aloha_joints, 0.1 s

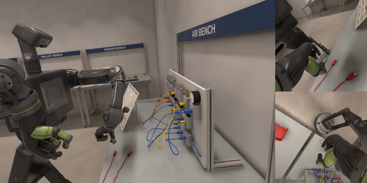R joints 90 88 -67 116 112 -96 -152, 375 -364 321, 67 28 -69, -73 11 -67, 15, tips 17 26 107, 17 68 108, 6 44 74, -10 40 66, -21 39 60. L joints 93 1 -120 87 -55 89 52, 316 34 95, 0 13 -99, 90 -43 -6, 17, tips 17 -25 106, 17 -69 108, 7 -44 74, -10 -41 65, -21 -39 60. Torso joints 460. Base. Camera 639 -693 554, -18 95 -25, 98 16 -11
[1.619, 0.013, -2.087, 1.522, -0.959, 1.559, 0.916, 0.17, 0.017, -0.025, 0.106, 0.017, -0.069, 0.108, 0.007, -0.044, 0.074, -0.010, -0.041, 0.065, -0.021, -0.039, 0.060, 1.567, 1.528, -1.168, 2.033, 1.956, -1.684, -2.651, 0.15, 0.017, 0.026, 0.107, 0.017, 0.068, 0.108, 0.006, 0.044, 0.074, -0.010, 0.040, 0.066, -0.021, 0.039, 0.060, 0.460, 0.000, 0.000, 0.000]

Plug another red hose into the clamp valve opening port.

[1.475, -0.011, -2.091, 1.370, -1.044, 1.584, 0.983, 0.17, 0.017, -0.025, 0.106, 0.017, -0.069, 0.108, 0.007, -0.044, 0.074, -0.010, -0.041, 0.065, -0.021, -0.039, 0.059, 1.561, 1.533, -1.172, 2.037, 1.953, -1.675, -2.654, 0.15, 0.017, 0.026, 0.107, 0.017, 0.068, 0.108, 0.006, 0.044, 0.075, -0.010, 0.040, 0.066, -0.021, 0.039, 0.060, 0.463, 0.000, 0.000, 0.000]
